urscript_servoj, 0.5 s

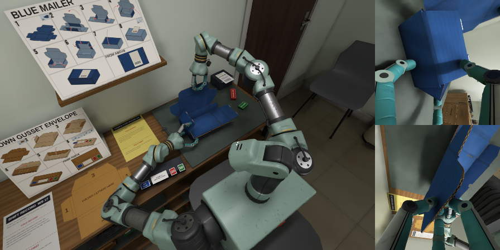R joints 116 19 -111 44 -92 121 -7, 612 -173 238, -7 24 -97, -98 15 11, 0, tips 0 -7 145, 6 5 145, -3 6 145. L joints 56 38 -68 115 -114 32 -7, 490 -45 69, 27 -92 -29, 24 -23 94, 94, tips 0 56 147, 47 -27 147, -48 -27 147. Torso joints 287. Base. Camera -42 234 862, 57 -29 -77, -52 -85 -6
servoj([2.0285, 0.3350, -1.9308, 0.7712, -1.6035, 2.1141, -0.1301]) # right
rq_move(255) # right
set_thumb([0.000, -0.007, 0.145]) # right
set_index([0.006, 0.005, 0.145]) # right
set_middle([-0.003, 0.006, 0.145]) # right
servoj([0.9805, 0.6631, -1.1798, 2.0060, -1.9851, 0.5628, -0.1296]) # left
rq_move(86) # left
set_thumb([0.000, 0.056, 0.147]) # left
set_index([0.047, -0.027, 0.147]) # left
set_middle([-0.048, -0.027, 0.147]) # left
set_torso([0.287])
set_base([0.000, 0.000, 0.0000])

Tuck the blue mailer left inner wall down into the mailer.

servoj([2.0226, 0.3351, -1.9304, 0.7728, -1.6033, 2.1098, -0.1276]) # right
rq_move(183) # right
set_thumb([0.000, 0.022, 0.124]) # right
set_index([-0.026, -0.015, 0.112]) # right
set_middle([0.028, -0.016, 0.111]) # right
servoj([1.0313, 0.6400, -1.1933, 2.0247, -2.1622, 0.6513, -0.0652]) # left
rq_move(171) # left
set_thumb([0.000, 0.033, 0.144]) # left
set_index([0.020, -0.012, 0.141]) # left
set_middle([-0.021, -0.012, 0.141]) # left
set_base([0.000, 0.000, -0.0002])
